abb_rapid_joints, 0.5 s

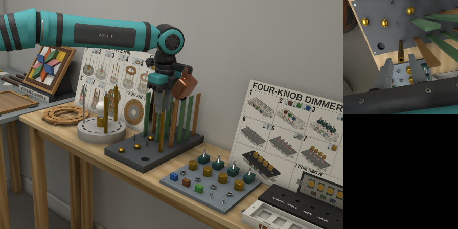R joints 41 14 80 0 86 59, 622 -486 183, 0 1 -100, 98 -18 0, 32. Camera -410 -1042 619, 83 42 -36, 47 -88 7
MoveAbsJ [41.0,14.1,80.1,0.4,85.7,59.5], vmax, fine, tool0;
g_MoveTo 31.6;

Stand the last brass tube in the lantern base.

MoveAbsJ [41.2,14.2,82.8,0.1,82.8,59.3], vmax, fine, tool0;
